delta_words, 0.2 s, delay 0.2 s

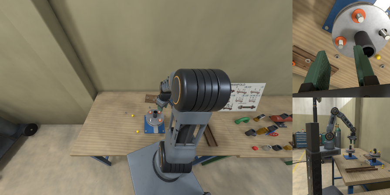R 115 565 420, -1 100 0, -74 -1 -68, 39. Base. Head -21 48. Camera 1610, 0 74 67, 100 0 0

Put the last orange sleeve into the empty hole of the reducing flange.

R right 25 down 37 away 108 ccw 13
